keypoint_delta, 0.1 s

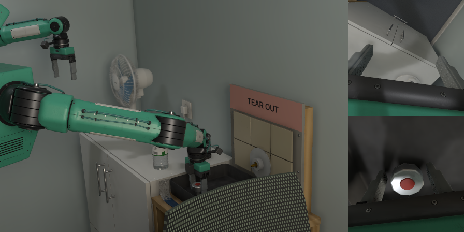R 47 795 1722, 0 100 1, 49 1 -87, 68. L -481 379 2014, 0 100 0, -75 0 66, 110. Base. Camera 822, -2 28 96, 100 6 0

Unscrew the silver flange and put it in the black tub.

R500500500 L500500500 B500500500
